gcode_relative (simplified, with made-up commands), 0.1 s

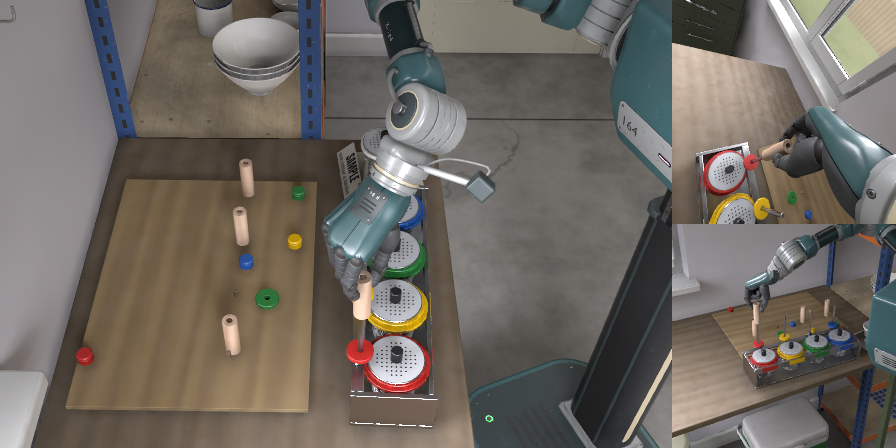R 545 53 255, 2 2 -100, 93 38 3, 8, tips 15 31 125, 15 65 125, 7 44 66, -10 42 59, -22 41 54. Base. Camera 829 629 1047, -27 -63 -73, -92 38 1

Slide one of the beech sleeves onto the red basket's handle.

G91 G1 X-0.1 Y0.4 Z-1.9 A0.0 B0.0 C0.0 S0.0
